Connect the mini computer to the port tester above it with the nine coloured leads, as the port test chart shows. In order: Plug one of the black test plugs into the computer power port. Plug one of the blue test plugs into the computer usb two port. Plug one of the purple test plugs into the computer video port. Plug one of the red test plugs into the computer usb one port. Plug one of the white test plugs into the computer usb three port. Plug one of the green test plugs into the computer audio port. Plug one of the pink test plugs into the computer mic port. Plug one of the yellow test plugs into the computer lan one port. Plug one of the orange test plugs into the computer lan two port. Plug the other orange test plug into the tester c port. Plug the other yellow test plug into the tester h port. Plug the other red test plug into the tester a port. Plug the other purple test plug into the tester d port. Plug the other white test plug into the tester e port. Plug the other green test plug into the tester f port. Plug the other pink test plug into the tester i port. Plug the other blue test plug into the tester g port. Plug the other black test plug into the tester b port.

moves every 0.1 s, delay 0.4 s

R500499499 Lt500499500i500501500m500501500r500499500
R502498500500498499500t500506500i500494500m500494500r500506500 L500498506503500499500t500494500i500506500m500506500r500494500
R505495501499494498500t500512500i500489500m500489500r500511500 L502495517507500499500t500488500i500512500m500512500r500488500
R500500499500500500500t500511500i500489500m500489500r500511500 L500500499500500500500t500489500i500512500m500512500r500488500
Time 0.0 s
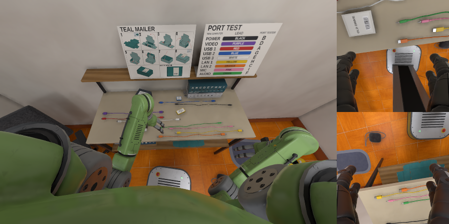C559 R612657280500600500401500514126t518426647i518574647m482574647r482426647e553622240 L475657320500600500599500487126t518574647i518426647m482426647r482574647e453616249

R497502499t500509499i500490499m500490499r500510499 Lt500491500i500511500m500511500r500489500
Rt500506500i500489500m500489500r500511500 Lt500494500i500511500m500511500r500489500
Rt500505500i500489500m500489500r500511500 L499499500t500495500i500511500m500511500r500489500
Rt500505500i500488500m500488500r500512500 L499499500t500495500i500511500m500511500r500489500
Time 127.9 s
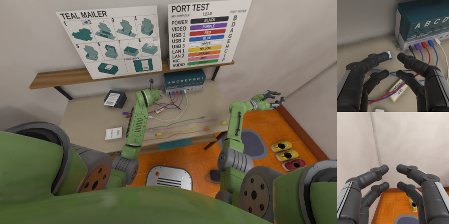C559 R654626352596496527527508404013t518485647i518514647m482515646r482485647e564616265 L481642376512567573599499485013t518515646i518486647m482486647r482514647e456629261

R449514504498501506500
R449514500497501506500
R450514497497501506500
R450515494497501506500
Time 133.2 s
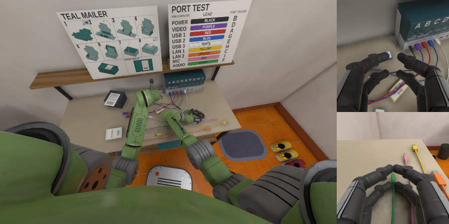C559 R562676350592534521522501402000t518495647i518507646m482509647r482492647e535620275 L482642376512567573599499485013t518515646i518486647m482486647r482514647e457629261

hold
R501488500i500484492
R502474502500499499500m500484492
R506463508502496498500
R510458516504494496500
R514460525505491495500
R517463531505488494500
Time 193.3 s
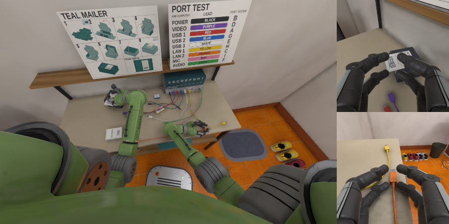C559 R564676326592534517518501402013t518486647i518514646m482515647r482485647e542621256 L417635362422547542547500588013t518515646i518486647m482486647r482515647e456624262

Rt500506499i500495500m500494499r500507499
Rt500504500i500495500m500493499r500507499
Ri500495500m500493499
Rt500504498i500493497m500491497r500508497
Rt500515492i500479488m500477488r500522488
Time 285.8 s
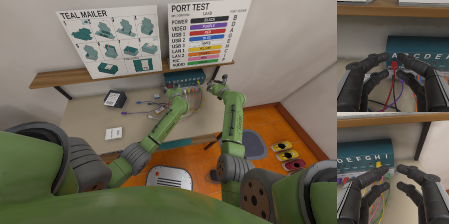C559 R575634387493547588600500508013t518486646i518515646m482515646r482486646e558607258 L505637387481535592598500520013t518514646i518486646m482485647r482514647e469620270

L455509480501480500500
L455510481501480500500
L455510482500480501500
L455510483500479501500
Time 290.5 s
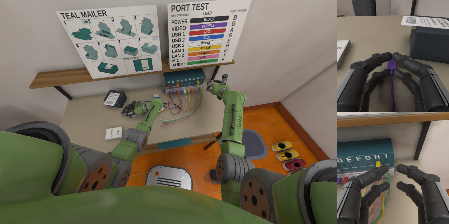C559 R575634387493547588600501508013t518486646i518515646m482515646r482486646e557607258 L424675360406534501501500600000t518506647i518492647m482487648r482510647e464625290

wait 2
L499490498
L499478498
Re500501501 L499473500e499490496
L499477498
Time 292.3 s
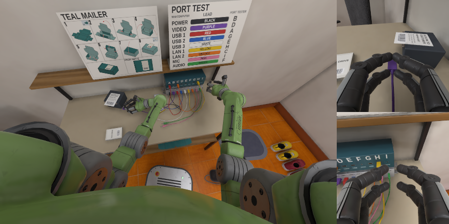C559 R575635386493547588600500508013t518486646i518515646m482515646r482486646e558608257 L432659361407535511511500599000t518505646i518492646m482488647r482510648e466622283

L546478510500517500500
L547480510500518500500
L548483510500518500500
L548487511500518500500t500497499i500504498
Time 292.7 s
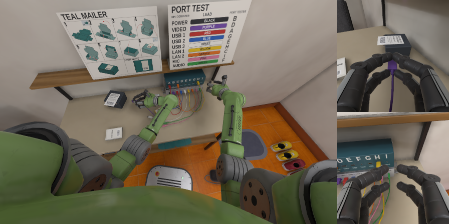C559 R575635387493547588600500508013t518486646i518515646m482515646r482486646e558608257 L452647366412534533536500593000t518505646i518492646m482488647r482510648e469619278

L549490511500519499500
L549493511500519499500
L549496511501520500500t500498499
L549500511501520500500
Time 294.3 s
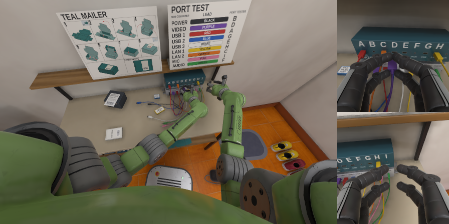C559 R575635387493547588600500508013t518486646i518515646m482515646r482486646e557608257 L531646389481534592598501520000t518505646i518492646m482488647r482510648e485619280

hold
L499500500
hold
L498499504
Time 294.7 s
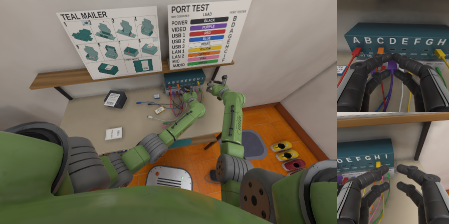C559 R575635387493547588600500508013t518486646i518515646m482515646r482486646e557608257 L531649390483534593598500518000t518505646i518492646m482488647r482510648e485620280

L495499512
L495499517
L496499515i500503499
L496499511
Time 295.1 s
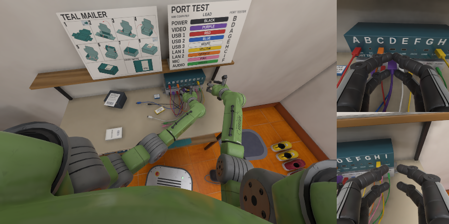C559 R575635387493547588600500508013t518486646i518515646m482515646r482486646e557608257 L531650390483534592598500518000t518505646i518492646m482488647r482510648e485620280

L497499508
L498498505t500493497i500510496m500515494r500486494
L498499503t500482490i500526485m500530484r500470483
L500499502t500472481i500538472m500543470r500458469
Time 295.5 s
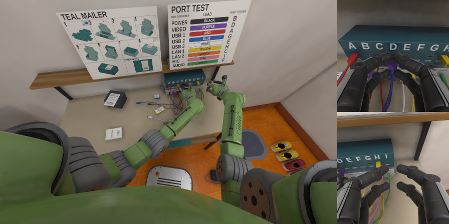C559 R575635387493547588600500508013t518486646i518515646m482515646r482486646e557608257 L530650397482534592598500519000t518505646i518492646m482488647r482510648e486619284

L502499502i500538471m500543468r500457467
L501499503i500538472m500543469
L499500503
L497499504
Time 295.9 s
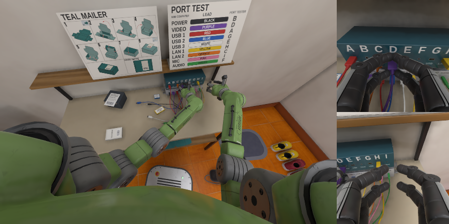C559 R575634387493547588600500508013t518486646i518515646m482515646r482486646e557608258 L529650399483534592598500518000t518504646i518494645m482488647r482511648e487618286

L496498507
L496498509
L496499511
L496499511
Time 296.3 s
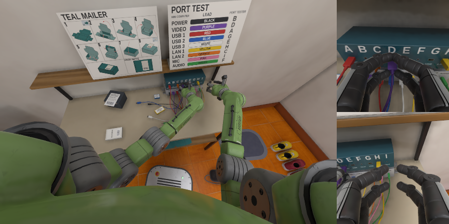C559 R575635387493547588600500508013t518486646i518515646m482515646r482486646e557608258 L530650400482534592598500519000t518503645i518494645m482488647r482511648e488618287

Lr500457468
L497499506
L498500503
L498500501
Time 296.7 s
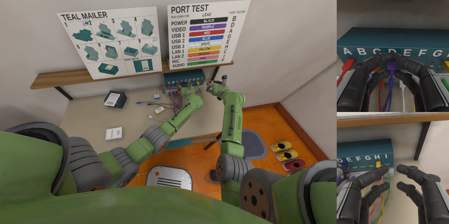C558 R575634387493547588600501508013t518486646i518515646m482515646r482486646e557608259 L529650403482535592598501519000t518503645i518494645m482488647r482510647e488617290

hold
hold
hold
hold
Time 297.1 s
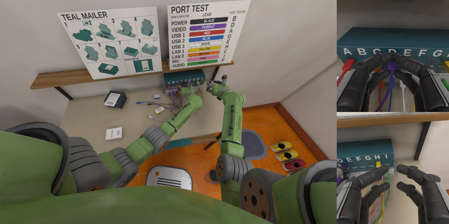C558 R575635387493547588600501508013t518486646i518515646m482515646r482486646e557608258 L529649402483535592598500518000t518503645i518494645m482488647r482510647e488617289

L499499500500500500500
hold
Lm500544468
hold
L499499499500500500500
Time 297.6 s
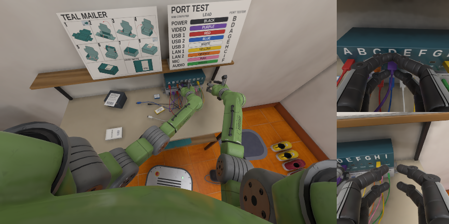C559 R575635387493547588600501508013t518486646i518515646m482515646r482486646e557608258 L529649402483534592598500518000t518503645i518494645m482488647r482510647e488617288

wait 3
Lt500475483i500537473m500543469r500458469
Lt500483489i500527483m500533480r500468480
Lt500500498i500507496m500513493r500489493
Lt500510501i500493501m500499499r500503499
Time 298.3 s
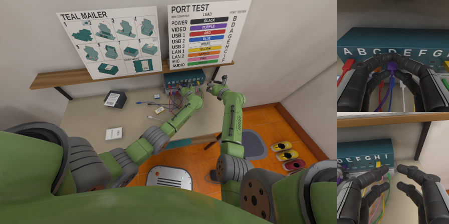C559 R575635387493547588600500508013t518486646i518515646m482515646r482486646e557608257 L529649401483535592598501518000t518503645i518494645m482488647r482510647e488617288

Lt500510501i500492501m500497499r500505499
Li500492502r500505500
Lt500503501m500497500
Lr500501500
Lm500498500
hold
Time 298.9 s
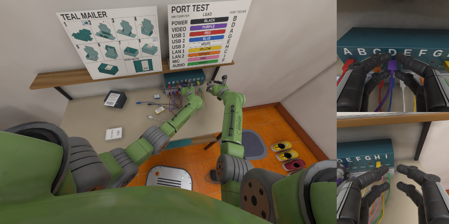C559 R575635386493547588600500508013t518486646i518515646m482515646r482486646e557608257 L529649401483535592598501518008t518513646i518489646m482487646r482513646e488617288

R501498498 L499498498m500498501
R510493496499503500500e502502502 L499494495501500500500
R522488493497506500500e503506503 L500488490e499501498
R533484490496509501500e506507505 L502479482m500501500
R540482488495512501500 L502472476
R544486486494514501500 L497477475500498500500
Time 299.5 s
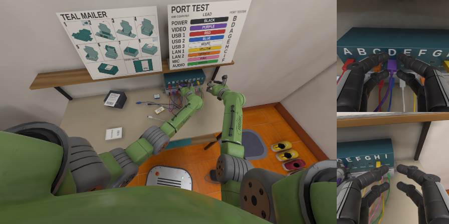C559 R576634386493547588600501508013t518486646i518515646m482515646r482486646e557608257 L529649401483535592598501518012t518514647i518486647m482486646r482515646e488617287

R546490484494515501500 L489486477500496500500
R546494482494515501500 L478499477500493500500
R544499480495515501500 L467508476500491500500
R543503478496515500500 L460512473500490500500
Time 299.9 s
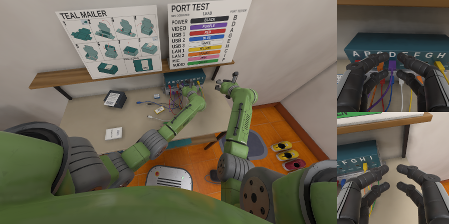C559 R589628383503552585600502495013t518486646i518515646m482515646r482486646e559608258 L530640394483534592598500518012t518514647i518486647m482485647r482515646e485617282

R542506477496516500500 L457513470500488500500
R541509475496516501500 L456513469501488500500
R540513474496516501500 L456513470501488501500
R538517473496516500500 L456514470500487501500
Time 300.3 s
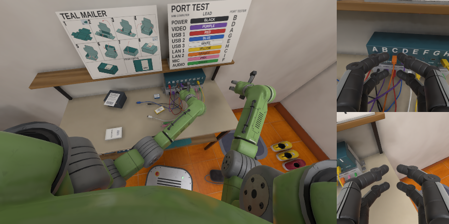C559 R611626375520559578596503473013t518486646i518515646m482515646r482486646e562605259 L522639384475535591597500526012t518514647i518486647m482485647r482515646e480619275

R536519473497516500500 L456514470500487500500
R531520475498514500500 L456513469500488500500
R526519477498512500500 L457513470500488501500
R519514482498510499500 L459513472500488501500
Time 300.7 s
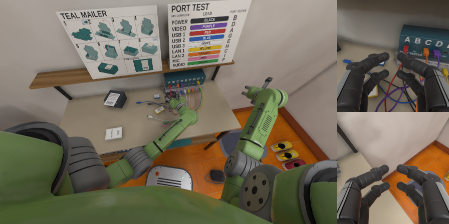C559 R630630364536564568587503451013t518486646i518515646m482515646r482486646e565605259 L503644371462534586591500541012t518514647i518486647m482485647r482515646e469623266

R513510488499507499500 L463512475500489500500
R506504494 L471509480500491500500
L480506486500494501500
R499500499 L489503493
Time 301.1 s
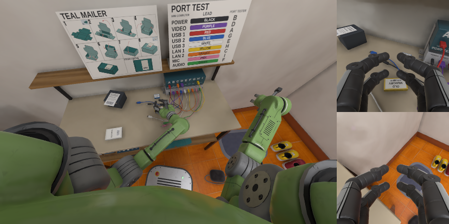C559 R645639353549567556575501434013t518486646i518515646m482515646r482486646e567607258 L484650358448535578583500556012t518514647i518486647m482485647r482515646e460625257

hold
L499499499501499500500
hold
hold
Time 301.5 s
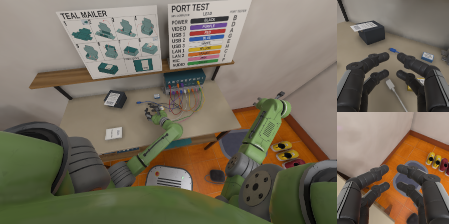C559 R649642350552567553571500430013t518486646i518515646m482515646r482486646e567608257 L472654349439535571576500565012t518514647i518486647m482485647r482515646e454625252

hold
hold
L499500500
R498498499
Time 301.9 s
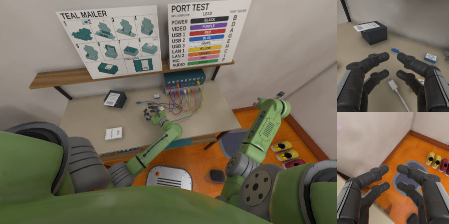C559 R649642350552567553571500430013t518486646i518515646m482515646r482486646e567608257 L471655349438534571575500566012t518514647i518486647m482485647r482515646e453625252

L499500499
R499499499
hold
Lt500501500i500499500
L500505500t500506500i500493500m500494500r500506500
L501515501500499500500t500507500
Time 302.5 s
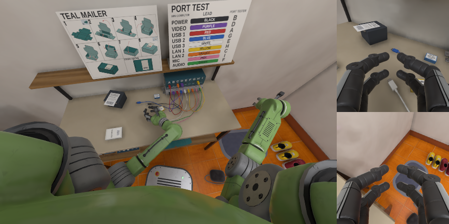C559 R648642350552567553571500430013t518486646i518515646m482515646r482486646e567608257 L470655349438534570575500566012t518514647i518486647m482485647r482515646e454625252

L502524502t500505500
L504530503500498500500
L503530502
L502525501
L501519500
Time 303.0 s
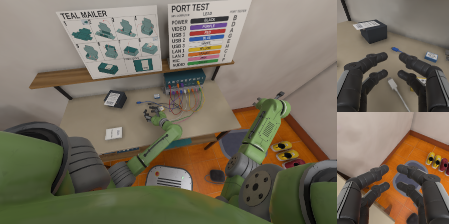C559 R648642350552567553571500430013t518486646i518515646m482515646r482486646e567608257 L471658349437534570574500567022t518519647i518481647m482482647r482519646e455626253

L500514499
L499510499499500499500
L499507499
hold
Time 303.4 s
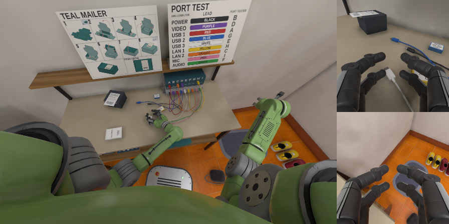C559 R648642350552567553571500430013t518486646i518515646m482515646r482486646e567608257 L472670350436534569573500568026t518521647i518479647m482479647r482521646e458629256

L499501499
hold
hold
L499501500t500497500i500503500m500504500r500498501
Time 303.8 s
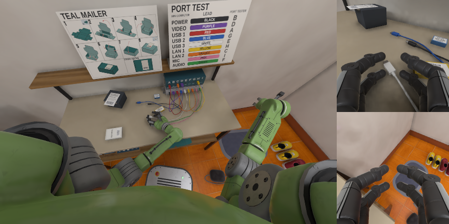C559 R648642350552567553571500430013t518486646i518515646m482515646r482486646e567608257 L472675351436534568573500568026t518521647i518479647m482479647r482521646e459630257

L500501502t500495500i500505500m500506500r500496501
Lt500495500i500505500r500496500
Lt500495500i500505500m500507499r500495500
Lt500495500i500505500m500507499r500494500
Lt500495500i500505500
Lt500495500i500505500m500506500r500494500
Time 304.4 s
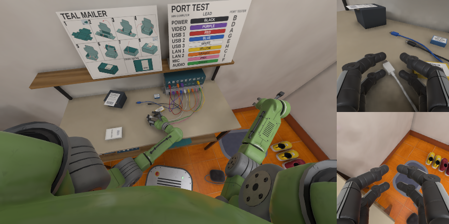C558 R648642350552567553571500430013t518486646i518515646m482515646r482486646e567608258 L473675351436535568573500568021t518518647i518481647m482480647r482519647e460630258

Lt500495500i500505500m500505500r500493499
L497502498500500500500t500495500i500505500m500506500r500493499
Lt500495500i500505500m500500499r500492499
Lt500495500i500506500r500493499
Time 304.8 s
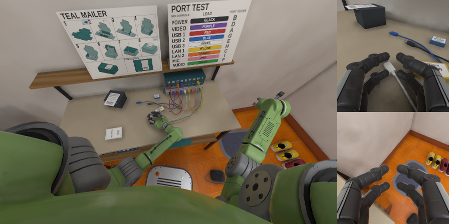C559 R648642350552567553571500430013t518486646i518515646m482515646r482486646e567608257 L473675351436535569573500568009t518512647i518487647m482486647r482515647e460630258

Lt500495500i500506500r500498499
L498502499t500494499i500507499m500499500
Lt500494497i500509496m500507498r500491497
Lt500484491i500523487m500521491r500477489
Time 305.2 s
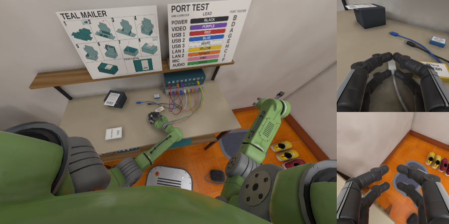C559 R648642350552567553571500430013t518486646i518515646m482515646r482486646e567608257 L473675351436534569573500568000t518507647i518492647m482490647r482511647e459631258

Lt500475484i500537475m500534480r500464478
Lt500469478i500544465m500541470r500456467
hold
Lm500542470
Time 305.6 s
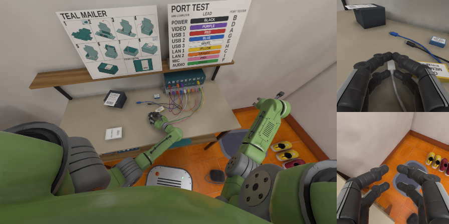C559 R648642350552567553571500430013t518486646i518515646m482515646r482486646e567608257 L473675352436534569573500568000t518505648i518493649m482489646r482509647e459631258

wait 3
L498489498
L498477498
L499473500
L499478499m500542469
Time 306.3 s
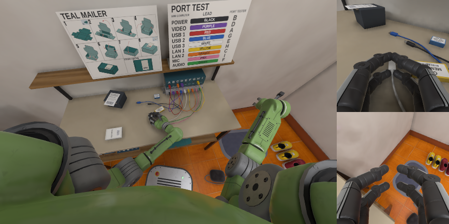C559 R648642350552567553571500430013t518486646i518515646m482515646r482486646e567608257 L473675352436534569573499568000t518502646i518494648m482490647r482508648e459631258

L499487499
L499495500
hold
hold
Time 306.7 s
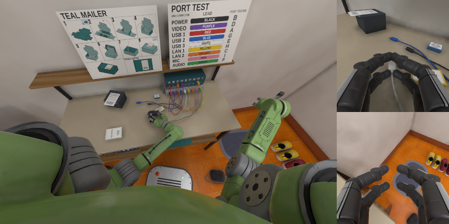C559 R648642350552567553571500430013t518486646i518515646m482515646r482486646e567608257 L473668351436535569573500568000t518502646i518494648m482490647r482508648e458629256

hold
hold
hold
hold
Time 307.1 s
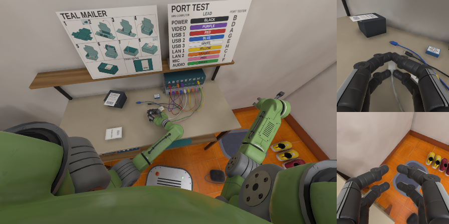C559 R648642350552567553571500430013t518486646i518515646m482515646r482486646e567608257 L472665351436535569573500568000t518502646i518494648m482490647r482508648e458628256

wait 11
L507497491500501500500
L517495481500503500500
L525493473500505500500
L531491469501506500500
L536490469500506500500
L539488472500507500500
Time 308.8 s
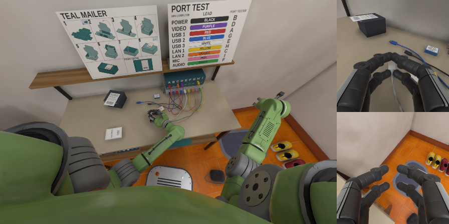C559 R648642350552567553571500430013t518486646i518515646m482515646r482486646e567608257 L475664349437535569574500567000t518502646i518494648m482490647r482508648e458628255

L542487479500509500500
L545486487500509500500
L545485499500510500500
L544484510500511500500
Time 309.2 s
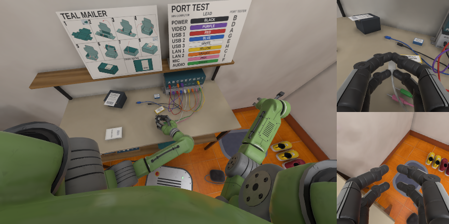C559 R648642350552567553571500430013t518486646i518515646m482515646r482486646e567608257 L490660336444534575580500560000t518502646i518494648m482490647r482508648e457626254

L540485520500510499500
L536485529500509499500
L530487537500509500500
L526488541500509500500
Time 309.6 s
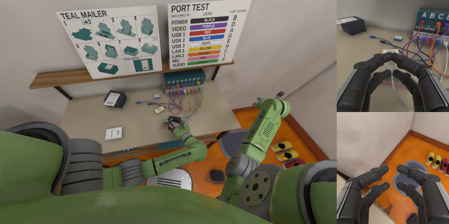C559 R648642350552567553571500430013t518486646i518515646m482515646r482486646e567608257 L510654333455534583588500547000t518502646i518494648m482490647r482508648e464625256

L522489543500509499500
L519489544500508499500
L516490546500507499500
L514490547500507499500
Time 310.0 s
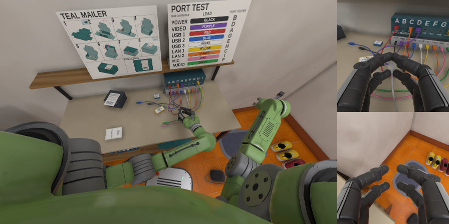C559 R648642350552567553571500430013t518486646i518515646m482515646r482486646e567608257 L525648347466534588593501536000t518502646i518494648m482490647r482508648e474624261

L512492547500507499500
L510494546500506499500
L507500540500505499500
L504507532
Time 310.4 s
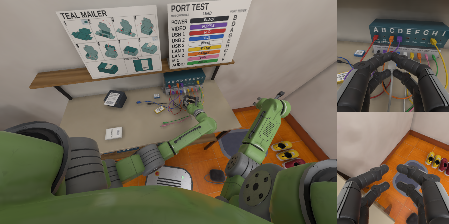C559 R648642350552567553571500430013t518486646i518515646m482515646r482486646e566608257 L534644367475534591596501527000t518502646i518494648m482490647r482508648e483622269

L501513522500502500500
L499514513
L497510506
L498503501500501499500
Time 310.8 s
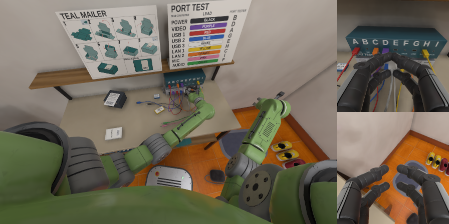C559 R648642350552567553571500430013t518486646i518515646m482515646r482486646e566608257 L539643386481534592598500520000t518502646i518494648m482490647r482508648e489618279

hold
hold
hold
hold
